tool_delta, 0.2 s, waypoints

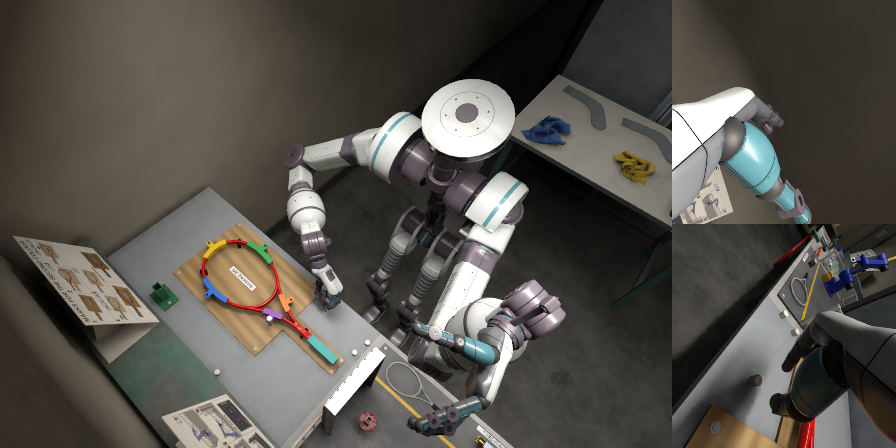R 28 1525 670, -25 93 -27, 74 0 -67, 21, tips 21 29 153, 22 87 154, 9 54 93. L 169 691 180, -99 -16 -3, 2 -31 95, 119, tips 21 14 152, 30 -130 154, 6 -130 154. Base. Camera 1596, 4 83 56, 100 -5 0

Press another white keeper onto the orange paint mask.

R500500501500500500500t500500500i500500500m500500500 L500500500t500500500i500500500m500500500 B500500500
